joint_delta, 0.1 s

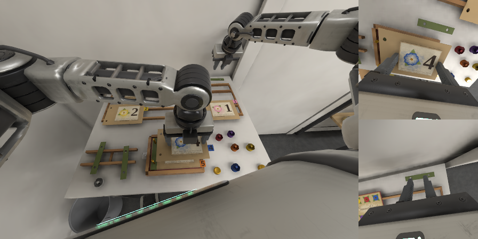R joints 97 54 -109 79 -100 60 -136, 587 -376 865, 39 -10 -91, -24 -97 0, 26. L joints 86 -3 -93 109 85 -89 98, 256 -90 859, 0 0 -100, -24 -97 0, 97. Torso joints 342. Base. Head -17 55. Camera 109 -22 1205, 55 -17 -82, -29 -96 0

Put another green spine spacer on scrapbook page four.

L498536496550495500515489 B500500500
